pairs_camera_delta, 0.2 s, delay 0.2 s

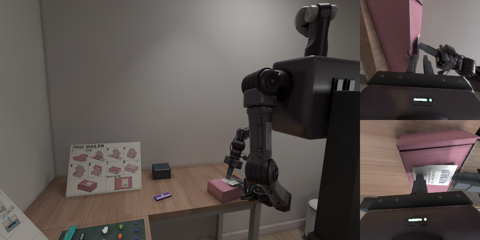R 300 356 1148, -32 95 -2, 46 14 -88, 0. L 339 364 1062, -34 -1 94, -3 -100 -2, 17. Base. Camera 602, 2 -99 -15

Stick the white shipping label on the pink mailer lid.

R: position x=+1 y=+4 z=+1 rotation rx=+0.1 ry=+0.2 rz=-0.2 | L: position x=+16 y=-4 z=-45 rotation rx=+0.1 ry=+0.0 rz=+0.0 grip=+33 | base forward=+0 left=+0 turn_left=+0.0
